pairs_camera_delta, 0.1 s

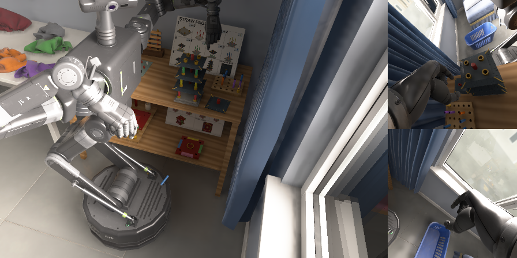R -206 13 816, -8 71 70, 98 16 -6, 23, tips 15 20 125, 15 73 125, 7 44 74, -10 40 66, -22 39 59. L 70 -425 1433, -11 71 69, -8 -70 71, 23, tips 15 -20 124, 15 -74 126, 6 -43 72, -10 -42 64, -21 -39 58. Base. Camera 1757, 8 -71 -70

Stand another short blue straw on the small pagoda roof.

R: position x=+0 y=+0 z=+0 rotation rx=+0.1 ry=+0.0 rz=+0.0 thumb thumb_x=+0 thumb_y=+0 thumb_z=+0 index index_x=+0 index_y=+0 index_z=+0 middle middle_x=+0 middle_y=+0 middle_z=+0 ring ring_x=+0 ring_y=+0 ring_z=+0 little little_x=+0 little_y=+0 little_z=+0 | L: position x=+33 y=+7 z=+44 rotation rx=+0.5 ry=-1.2 rz=-2.3 grip=-1 thumb thumb_x=+0 thumb_y=+0 thumb_z=+0 index index_x=+0 index_y=+0 index_z=-1 middle middle_x=+0 middle_y=+0 middle_z=+1 ring ring_x=+0 ring_y=+1 ring_z=+1 little little_x=+0 little_y=+0 little_z=+1 | base forward=+0 left=+0 turn_left=+0.0
